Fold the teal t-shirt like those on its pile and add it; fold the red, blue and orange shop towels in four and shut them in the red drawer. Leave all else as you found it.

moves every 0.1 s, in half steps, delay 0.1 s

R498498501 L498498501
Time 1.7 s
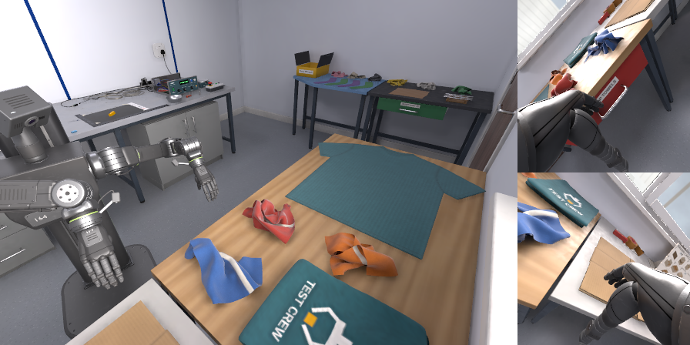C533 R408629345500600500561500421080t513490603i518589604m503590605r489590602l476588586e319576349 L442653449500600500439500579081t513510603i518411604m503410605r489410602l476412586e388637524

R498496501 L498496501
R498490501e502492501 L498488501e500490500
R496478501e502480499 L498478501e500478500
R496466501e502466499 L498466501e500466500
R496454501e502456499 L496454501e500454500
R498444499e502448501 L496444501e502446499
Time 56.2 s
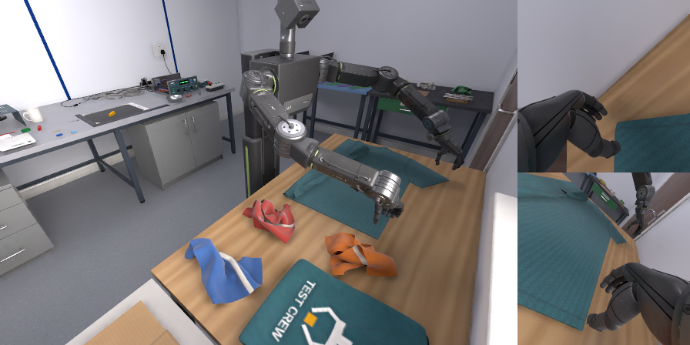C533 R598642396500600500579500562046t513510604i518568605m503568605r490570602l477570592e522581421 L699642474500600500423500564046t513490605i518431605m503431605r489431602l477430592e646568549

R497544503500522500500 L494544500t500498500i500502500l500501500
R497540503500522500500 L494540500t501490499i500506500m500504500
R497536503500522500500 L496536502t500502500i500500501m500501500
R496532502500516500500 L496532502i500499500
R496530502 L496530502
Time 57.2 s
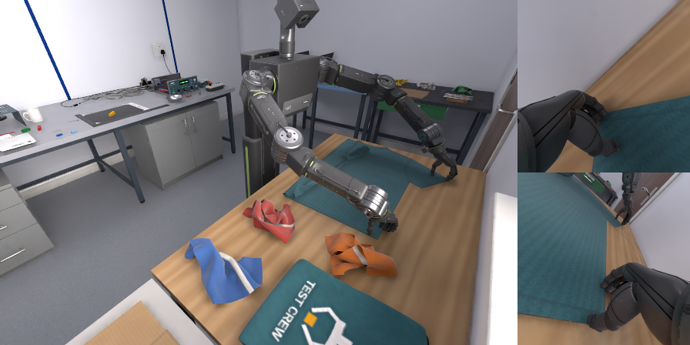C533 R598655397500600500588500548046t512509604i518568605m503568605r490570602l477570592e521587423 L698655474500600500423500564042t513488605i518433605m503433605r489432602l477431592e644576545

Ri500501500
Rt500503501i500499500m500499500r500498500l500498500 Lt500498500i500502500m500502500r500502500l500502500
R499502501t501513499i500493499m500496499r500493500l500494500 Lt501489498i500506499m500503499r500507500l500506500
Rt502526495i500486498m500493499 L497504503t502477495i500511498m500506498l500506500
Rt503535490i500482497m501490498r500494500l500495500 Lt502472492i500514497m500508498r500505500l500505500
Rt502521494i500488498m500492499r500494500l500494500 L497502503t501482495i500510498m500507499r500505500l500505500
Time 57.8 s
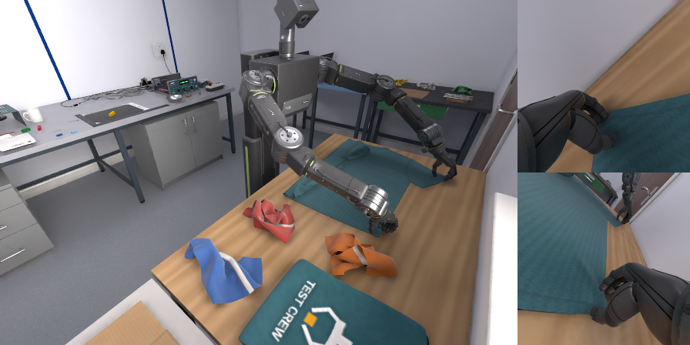C533 R598655397500600500588500548013t514532600i518556604m503561604r490563602l477564592e522587424 L698655474500600500423500564014t514468601i518444603m503440604r489439603l477437592e644576545

R499500501t500503500i500495500m500494500r500492500l500492500 L496500504t500497500i500504500m500504500r500506500l500506500
Rt499495503m500496500r500493500l500493500 L493498504t499505503m500502501r500505500l500505500
R500500503t499491504i500501501m500499501r500498500l500498500 L492498506t499508503i500498501m500500501r500502500l500502500
R502500504t499487504i500504501m500502501r500502500l500502500 L492500506t499512504i500496502m500498501r500498500l500498500
R502500504t499484503i500508501m500505501r500506500l500506500 L490500507t499513503i500494502m500497501r500496500l500496500
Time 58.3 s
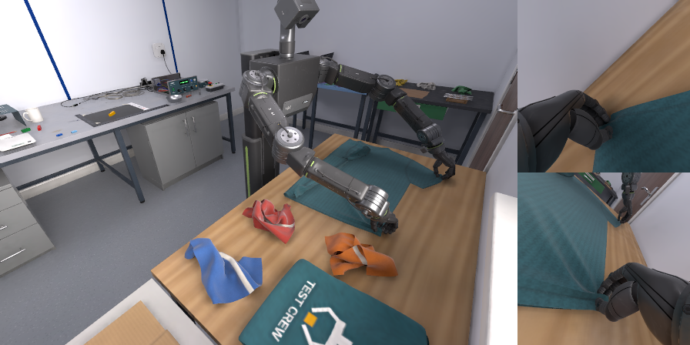C533 R598655397500600500588500548008t513533602i518552604m503555604r490555602l476557592e522587424 L698655474500600500423500564011t513468602i518446603m503443604r489445603l477443592e644576545

R502500504t499489502i500506501m500503501r500503500l500503500 L490500507t499509502i500497502m500499501r500498500l500498500
R502502504t500491502i500504501 L490502507t499506501i500497501
R503502506t500497502i500500501m500498501r500497500l500497500 L490502507t500501501i500501501m500502501r500502500l500502500
Rt501506500i500498500m500499500r500495500l500495500 L490504507t501494499i500503499m500501499r500506500l500506500
R502502504t502523493i500489497m500494498r500494500l501495500 L490504507t502479494i500511497m500505498
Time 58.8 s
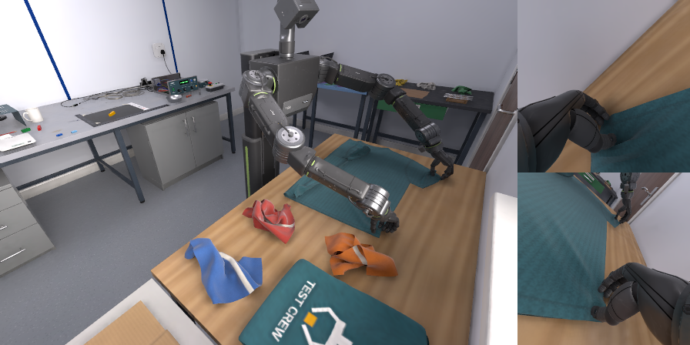C533 R599655397500600500588500548023t513522605i518557605m503557605r490557602l476558592e523587424 L696654475500600500423500564021t513477604i518443606m503443605r489444603l477442592e645575548

R502504504t505537482i499481493m500490496r500495500l501496500 L492504506t504467484i499519493m501509496l500504500
R503502503t505534480i499481492m500489496l500497500 L493502504t505466479i499520492m501511496
Rt503520489i499486495m500493498r500497500l500497500 Lt504477486i499516494m500508498r500502500l500502500
Rt502512494i500490497m500495499 Lt503482490i500513495m500503499r500502500l500502500
Rt502507497i500492498m501496499r500497500l500497500 Lt503487494i501512497m500502500r500503500l500503500
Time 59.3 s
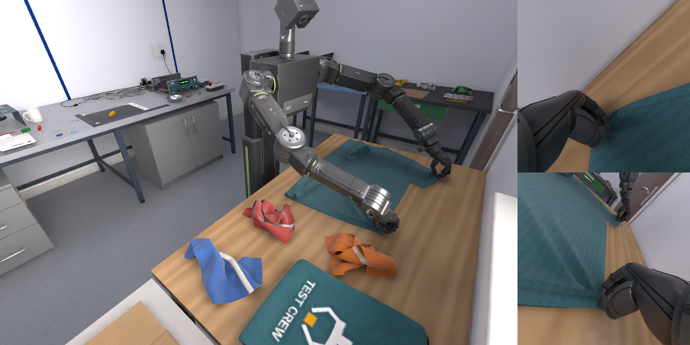C533 R600655397500600500588500548000t513540600i517551604m503552604r490551602l477553592e524587424 L695655476500600500423500564000t512461600i515449604m503450603r489449603l477447592e645575549

Rt501505498i500493498m501496499l500497500 Lt502491497i502509498r500503500l500503500
Rt501503500i500494499m500497500r500498500 Lt501494498i501508498m500501500
Rt501505498i500493498m500496499 L496502502t501492497i500509498m500502500r500503499l500502500
Rt503517491i500486495m500493497r500499500l500499500 Lt502485493i500513496m500505499
R497502503t504526484i499481492m501490496r500498500l500499500 L496502502t503479489i500516494m500506498
Rt505528481i499479490m501489495l500499500 Lt505471480i499521490m500509496r500501500l500501500
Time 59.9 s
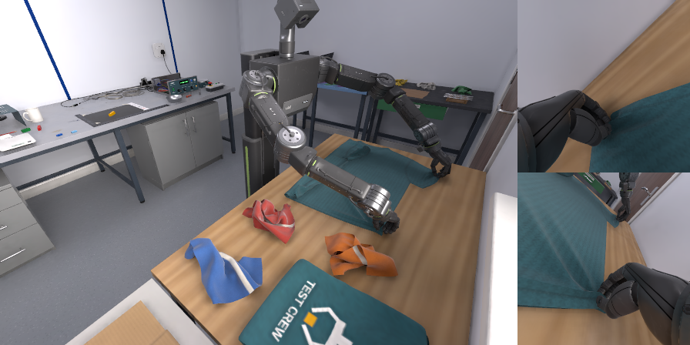C533 R600655397500600500588500548000t514539601i518550605m503551604r490548602l477549592e524587424 L696655476500600500423500564000t514462601i518450605m504451604r489453602l477451592e645575549

Rt504529480l500499500 Lt505470479i498522489m500509496r500501500l500502500
Rt504529480i497478490m500488495r500499500l500498500 Lt504471481i497521490r500502500
Rt505527481i498478490r500499500 Lt503473483i498520491m501507497l500502500
Rt505528480i499477489m500488495 Lt504470479i497523489m501508496
Ri499476489r500499500l500499500 Lt505469478i498524488m501509496r500501500
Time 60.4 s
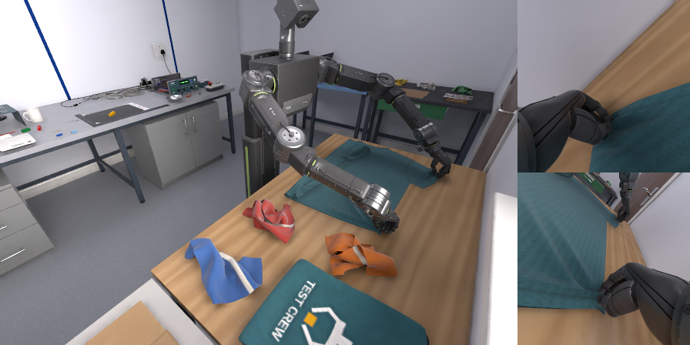C533 R600655398500600500588500548000t513541600i518551605m504550605r490546602l477547592e524587424 L695655476500600500423500564000t514461601i517450605m503453603r489455602l477454592e645575549

Rm500488494r500499500 Ll500501500
Rt505529479r500499500 Li498525488
R497502500m499487494r500499500l500499500 Lr500501500
Ri498476488
Rr500499500 Lt505468477m501509496l500501500
Rt505529479i498475488
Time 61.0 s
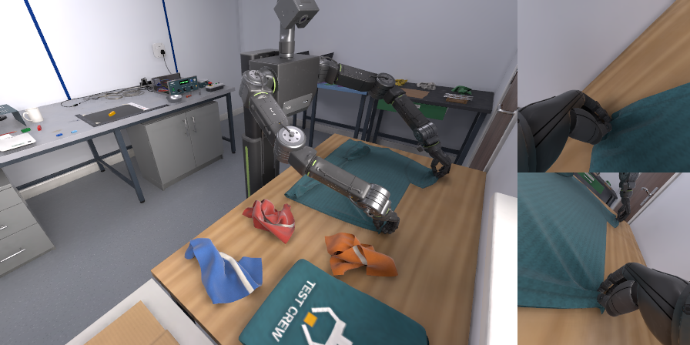C533 R600655398500600500588500548000t514541600i518551605m502547604r490544602l476546592e524587424 L696655476500600500423500564000t514461602i518450605m503453604r489457602l477455592e645575549

Rl500499500 Lm501510496r500501500
Li498526488
Rr500499500
Lt505467476i498526487
R497500500499500499500 L496500502500498500500i498526487m502509495r500501500l500501500
R497486500496500496500 L494478503496498493500e506484514
R494472500491502492500 L493452504490500488500
R493462502488502486500 L489432509485500481500m500510495
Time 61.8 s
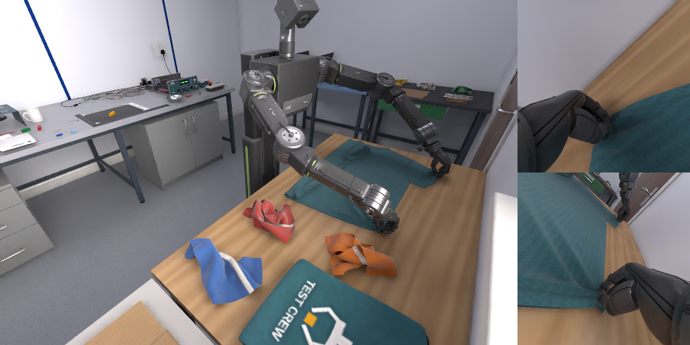C533 R600654398501600500588500548000t513542600i518551606m502547604r490543602l476545592e522587424 L695654476501600499423501564000t515461602i519450606m504454604r489458602l477456592e645574550

R489458506488500483500i498474487e441484475 L483424512484500479500
R488460510488500483500t505528479 L479426516482500481500
R486464512488500483500 L478428518482500481500
R485468510488500483500 L474432519482500481500
R483468512488500483500 L471434522482500478500
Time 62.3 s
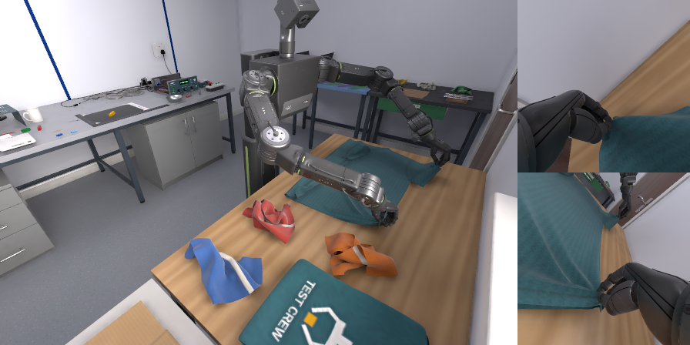C533 R598646398512599490588494548000t514543600i518551606m502547604r490543602l476545592e507584418 L693638479516598487425521562000t515461602i519450606m505454605r489458602l477457592e647569567

R482468513488500483500 L467436527482500478500
R481470515488500486500 L464440530481502479500
R479472516488500486500 L460444531482502481500
R479474519488500483500 L457448534482500481500
R477476519488500483500 L456450535484500479500e485492557
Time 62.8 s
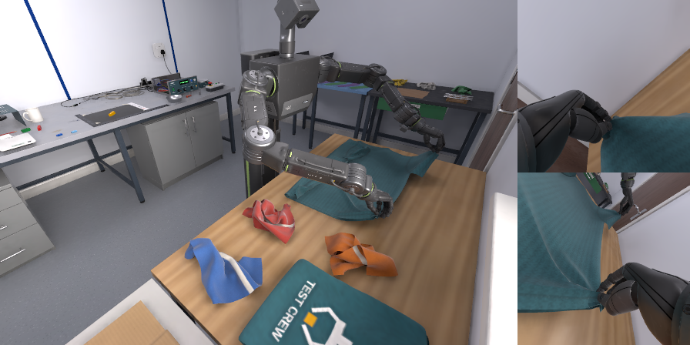C533 R595639401523595480587489548000t514543600i519551606m502547604r490543602l476545592e496581416 L686625484531592474430540558000t515460602i519450606m505454605r489458602l477457592e644568581

R477478519488500483500 L453454538484500479500m499511494e483492553
R474480519488500486500 L450460541484500479500e482494552
R475482521488498486500 L448466544481500479500i497527486e481494550
R474484522487498485500 L445470544481500479500i497528486r500501500
R473486524488500483500 L445474544484500479500t504474480l500501500
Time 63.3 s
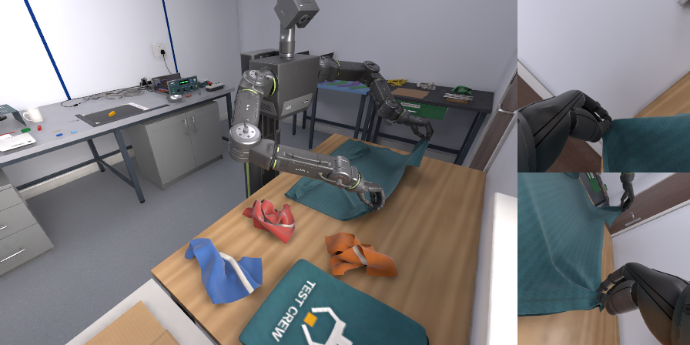C533 R591635404533590472585484550000t514543600i519551606m502547604r490543602l476545592e486580416 L676616492545582463437558552000t515453598i519448607m503458603r489458602l477457592e640566593

R471490522488500483500 L444480546484500479500t505480485
R470492524488500483500 L442486547484500479500t506482487i498519490m501503499
R471494525487500485500 L441492549484500479500t506482486
R471496525488500486500 L441496549484500479500r500499500
R473498526490500485500 L441502549484500479500t505482485i498520489m500504498l500499500
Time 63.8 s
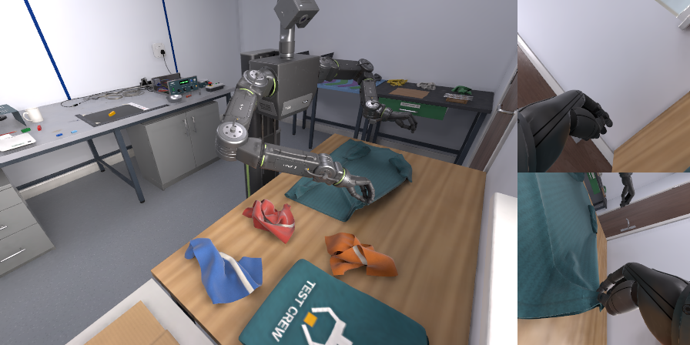C533 R585633409544582463583479552000t514543600i519551606m502547604r490543602l476545592e476580418 L665611502556569454447572544000t513447596i518457604m504461601r489459602l477458592e636566601

R471500525488500483500 L441506549482502481500
R479500519 L455508537488502486500t505484488i498519490m500503499
Lt503491494i499513493m499500500
R496500504497500497500 Lt502498499i500509495m500498501
Lt501505504i501504497m500495503
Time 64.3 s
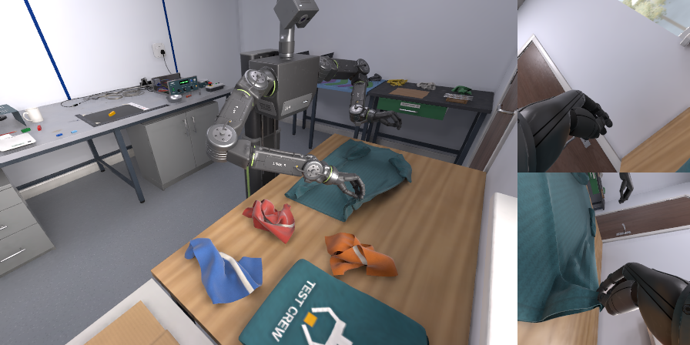C533 R581633413550576459581475553000t514543600i519552606m502547604r490543602l476545592e470583420 L656612509562558448455581537000t511448597i516457604m503462601r489458602l477457592e634567604

Lt500513508i502499499m500493504
Lt498515508i500496501m499493503
hold
hold
Lt498511504i500501500m500498501
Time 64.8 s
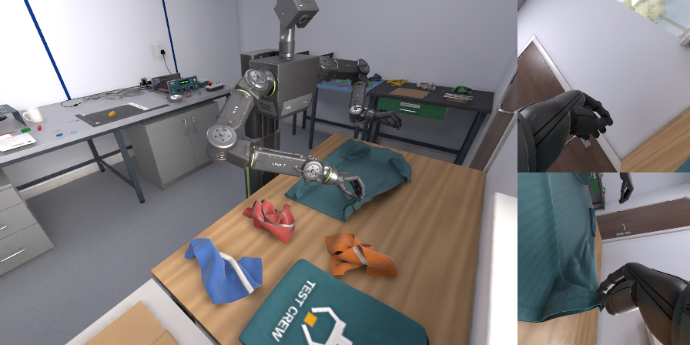C533 R581633413550576458581475553000t514543600i519552606m502547604r490543602l476545592e470583421 L656612509562558448455581538000t512450601i520456603m503458603r489458602l477457592e634567604

hold
L503504497504500504500t498512504i500503499r500499500l500499500
L508512491510500512500t497516504i501497501m499495502r500496500l500496500
L515520487516500521500t497520504i501494501m499493502r500494500l500495500
L518524484521500525500t497525505i501489501m499488502r500492500l500491500
L519528482524500527500t497520504i500492501m500493501r500495500l500495500
L518528484524500527500t499515501i500492500m501492500r500492500l500493500
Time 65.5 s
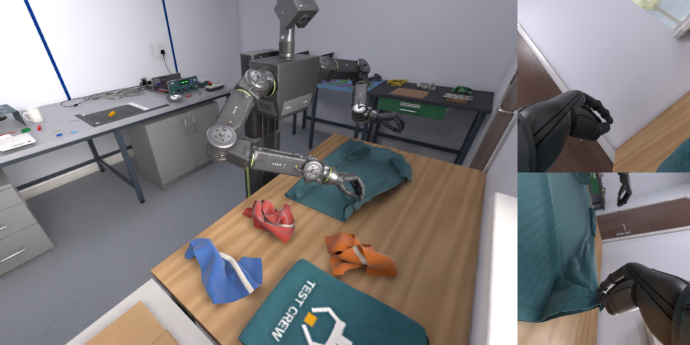C533 R581633413550576458581475553000t514543600i519552606m502547604r490543602l476545592e470583421 L659616507555570455446571545007t510469605i521449604m502450605r489451602l477449592e635566603

L519528482522500529500t501505500i499497500m501496500r500495500
L519528482522500529500t501507500i499493501m501492501r500492500l500492500
L519526482522500526500t501503500i499496501m500496501r500496500l500495500
L521528484522500526500t501507499i498493500m500493500r500493500l500492500
L519528482522500526500t501503500i498497500m500497500r500497500l500496500
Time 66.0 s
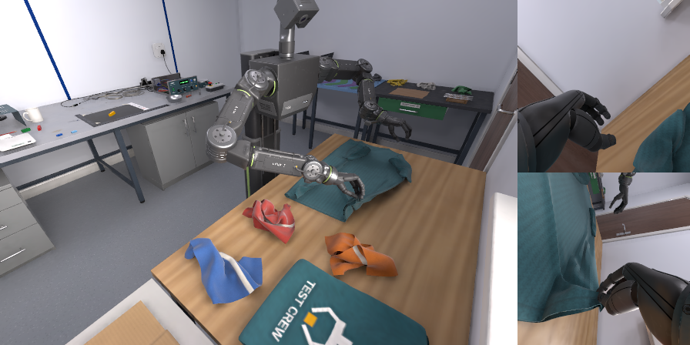C533 R581633413550576458581475553000t514543600i519552606m502547604r490543602l476545592e470583421 L662623504540585467435552554026t511480605i520441605m503442605r489442602l477441592e637566600

L519528482524500527500t501507500i499494500m500493500r500493500l500493500
L519528482524500527500t501503500i499497500m500497500r500496500l500497500
L519528482524500527500t501506499i499494500m500493500r500493500l500494500
L519528482522500526500t501503500i499498500m500497500r500497500l500497500
L519528482522498526500t501507500i500494500m500493500r500493500l501495500
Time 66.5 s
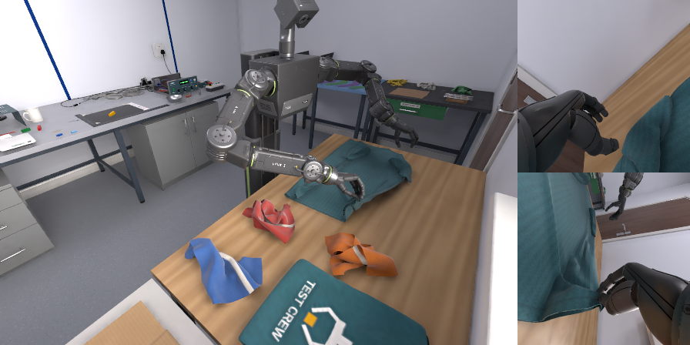C533 R581633413550576458581475553000t514543600i519552606m502547604r490543602l476545592e470583421 L666630500522596482426528562040t512487605i518434605m503435605r489434602l477433592e640567593

L521528481522498526500t500504500i500497500m500497500r500496500l500496500e521494451
L521530481522500529500t500507500i500493500m500493500r500493500l501496500e521494446
L516524485518500522500l500497500
L508512491512500514500i500496500l500497499
L501504499l500497499
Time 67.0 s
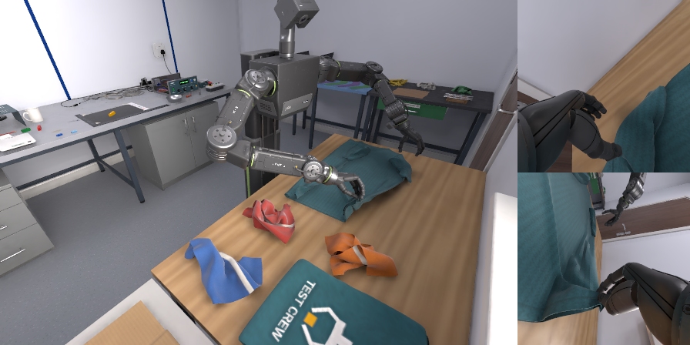C533 R581633412550576458581475553000t514543600i519552606m502547604r490543602l476545592e470583421 L670637496501600499423502564058t512496605i518426605m503425605r489425602l477425592e644567582

hold
hold
hold
L504516493503500503500l500501500
L508530486504500507500i500501500r500501500
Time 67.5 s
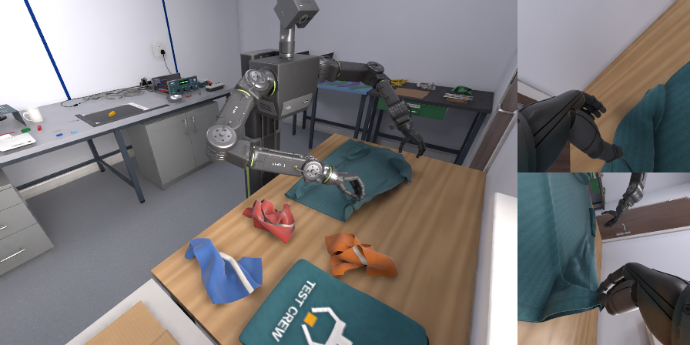C533 R581633413550576458581475553000t514543600i519552606m502547604r490543602l476545592e470583421 L671637496500600500423500564060t512497605i518425605m503425605r489424602l477422591e644567582

L509542481507500510500t500495500i500504500m500502500
L508542483507500510500t500498500i500502500l500501501
L505540486507500510500t500495500i500503500
L503538491507500510500t500501500i500499500l500502501
L501538496l500501500
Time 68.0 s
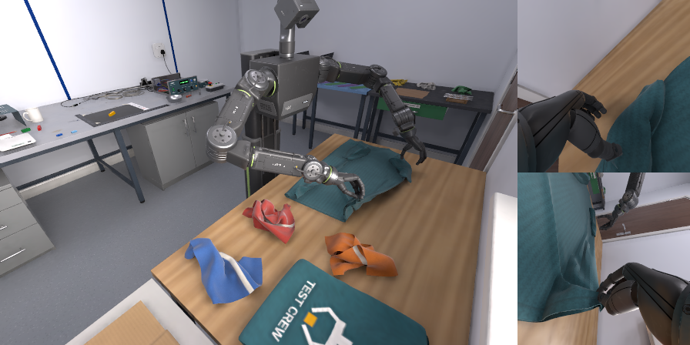C533 R581633412550576458581475553000t514543600i519552606m502547604r490543602l476545592e470583421 L672645493494600505423492564054t513494605i518428605m503426605r489425602l477424591e646570575

L499536499503500503500
L499532499l500499500
L499526501
L499516501
Lt500498500i500502500m500502500r500503500l500501500
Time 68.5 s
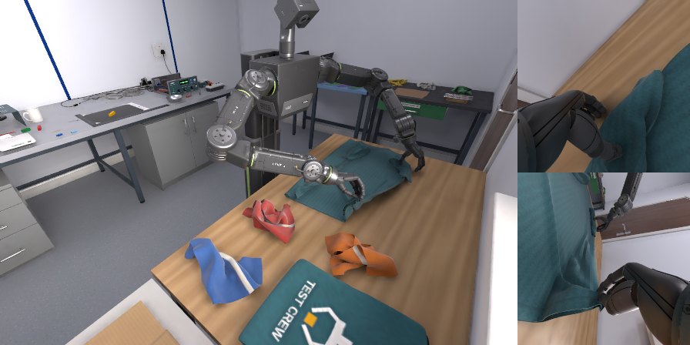C533 R581633412550576458581475553000t514543600i519552606m502547604r490543602l476545592e470583421 L672653492490599508424488563056t512495605i518427605m503426605r489425602l477426592e646573571

Lt500496500i500503500m500501500r500507500l500506500
L499498501499500499500t500499500m500502500r500502500l499501500
L500498500t500499500m500501500r500504500l499502499
L500500500t500493500i500504500m500503500r500504500l500503499
L501500499499500499500t501486499i500507500m500504500
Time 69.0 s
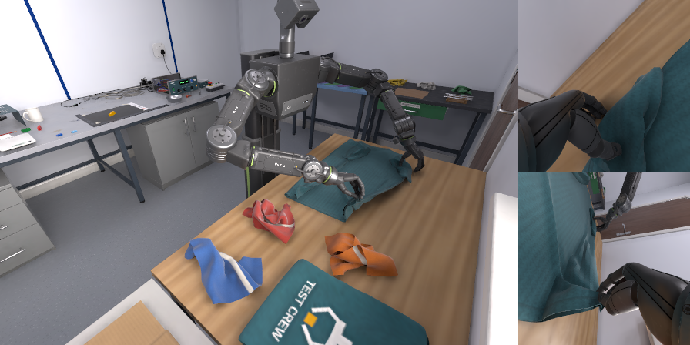C533 R581633412550576458581475553000t514543600i519552606m502547604r490543602l476545592e470583421 L673654492491599507424488563052t512493605i518429605m503428605r489430602l477429592e645573571

L501500499t500497500i500504500m500504500l500502500
L501500499500500497500t500499500m500501500r500503500l500502500
L501500499t500493499i500505500m500503500r500506500l500505500
L503500497499500499500t501485497i500508499m500505499
L503500497t501482496i500510498m500506499
